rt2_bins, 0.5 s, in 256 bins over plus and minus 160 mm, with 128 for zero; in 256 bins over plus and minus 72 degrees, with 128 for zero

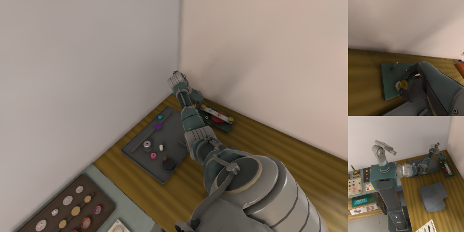R 474 -597 56, 1 0 -100, -54 -84 0, 21, tips 16 28 124, 24 64 125, 6 64 126, -10 42 57, -22 41 51. Base. Head -46 48. Camera 110 -63 683, 47 -48 -75, -72 -70 0

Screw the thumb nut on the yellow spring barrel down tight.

0 128 127 129 127 129 191 163 128 124 128 128 135 128 128 135 127 128 127 130 128 128 130 128 128 128 128 128
